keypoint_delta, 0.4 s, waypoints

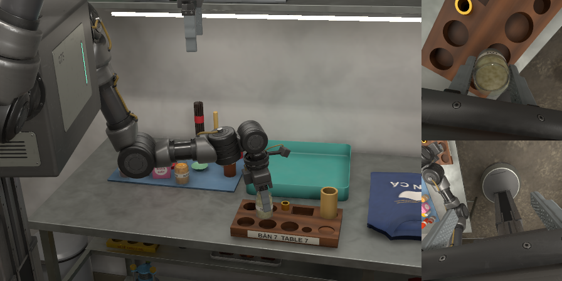R -49 347 1243, 0 100 0, -8 0 -100, 110. L 108 908 1521, 15 99 2, 13 0 -99, 47. Base. Camera 1004, -2 42 91, 100 5 0

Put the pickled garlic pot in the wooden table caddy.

R500500500 L507507489496500502503501494 B500500500
